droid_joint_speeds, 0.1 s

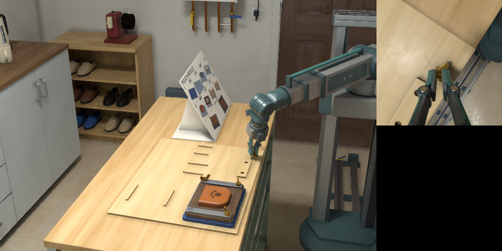R joints 43 85 59 57 -16 -90 -74, 415 -421 44, -25 -14 -96, -53 85 1, 8. Torso joints 676. Base. Camera 2163 -218 996, -87 -23 -43, -25 97 -2

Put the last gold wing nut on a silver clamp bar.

[0.14, 0.06, 0.041, 0.041, 0.60, 0.45, -1.14, 1.00, 0.000, 0.000, 0.000, 0.00]
